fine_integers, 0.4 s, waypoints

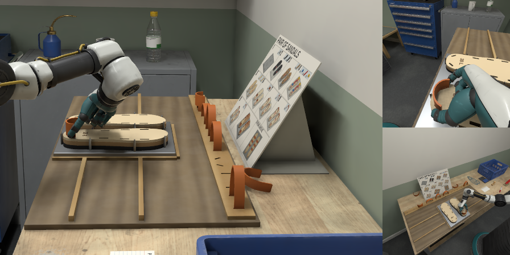R 579 -63 66, -42 38 -83, 67 74 -1, 39, tips 21 11 124, 17 84 125, 6 45 62, -10 43 56, -22 41 51. Base. Camera -273 -1318 525, 68 68 -29, 71 -70 3
57871,-6274,6629,-9242,-23939,-2788,3891,2051,1056,12425,1707,8396,12511,619,4498,6240,-997,4324,5575,-2163,4143,5128,0,0,0

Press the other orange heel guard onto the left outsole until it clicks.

57750,-6217,6730,-9230,-23930,-2807,4708,1586,440,12431,1519,8965,12520,620,4399,7206,-985,4108,6310,-2086,3959,5847,-11,-4,0
